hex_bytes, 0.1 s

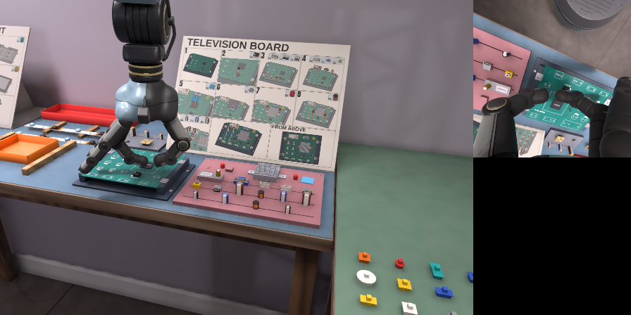R -167 332 650, -4 100 1, -99 -4 -10, 10, tips 0 -18 158, 30 120 162, 0 15 160, -30 120 162. Camera 379, 1 43 90, 100 -2 0

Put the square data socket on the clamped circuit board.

80775A7F57D77FEA32E9E80080080080080C7F680080080080080C7F6
